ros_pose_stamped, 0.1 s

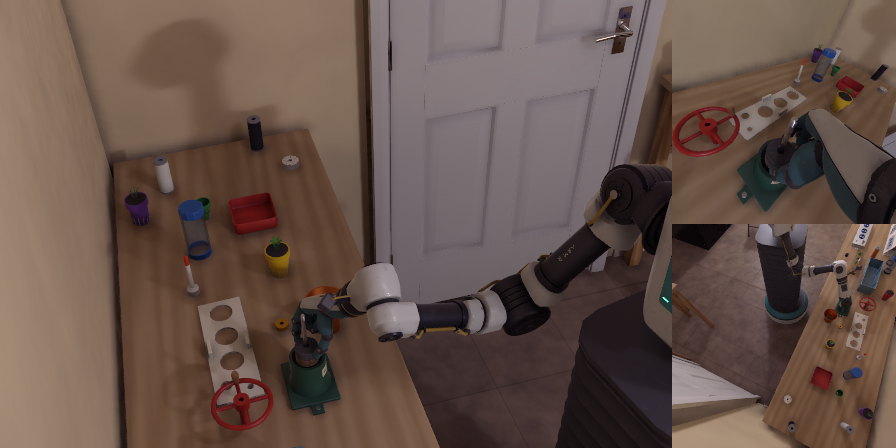R 543 -413 952, 38 11 -92, 29 -96 1, 25, tips 15 19 124, 15 74 125, 6 44 68, -9 40 60, -21 40 55. Base. Camera 861 545 2097, -29 -71 -64, -91 42 -5
pose: {position: {x: 0.5433, y: -0.4130, z: 0.9519}, orientation: {x: -0.969, y: -0.143, z: -0.200, w: 0.027}}
gripper: {position: 0.0250}
thumb: {thumb_x: 0.0151, thumb_y: 0.0192, thumb_z: 0.1239}
index: {index_x: 0.0155, index_y: 0.0745, index_z: 0.1253}
middle: {middle_x: 0.0063, middle_y: 0.0441, middle_z: 0.0680}
ring: {ring_x: -0.0094, ring_y: 0.0398, ring_z: 0.0603}
little: {little_x: -0.0210, little_y: 0.0396, little_z: 0.0545}
base: {forward: 0.0000, left: 0.0000, turn_left: 0.000}

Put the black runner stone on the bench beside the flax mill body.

pose: {position: {x: 0.5433, y: -0.4134, z: 0.9779}, orientation: {x: -0.969, y: -0.143, z: -0.200, w: 0.026}}
gripper: {position: 0.0104}
thumb: {thumb_x: 0.0162, thumb_y: 0.0334, thumb_z: 0.1212}
index: {index_x: 0.0170, index_y: 0.0600, index_z: 0.1224}
middle: {middle_x: 0.0063, middle_y: 0.0441, middle_z: 0.0658}
ring: {ring_x: -0.0094, ring_y: 0.0398, ring_z: 0.0581}
little: {little_x: -0.0206, little_y: 0.0394, little_z: 0.0529}
base: {forward: 0.0000, left: 0.0002, turn_left: 0.000}
